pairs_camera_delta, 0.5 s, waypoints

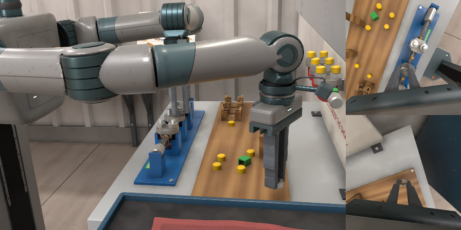R 207 129 798, 6 94 33, -65 28 -71, 23. L 22 -16 1122, 6 95 32, -95 16 -27, 23. Camera 447, -6 -94 -33

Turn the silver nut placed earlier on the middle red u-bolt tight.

R: position x=+0 y=+0 z=+0 grip=-22 | L: position x=+3 y=-1 z=+3 rotation rx=-2.6 ry=-45.0 rz=-15.1 grip=+15
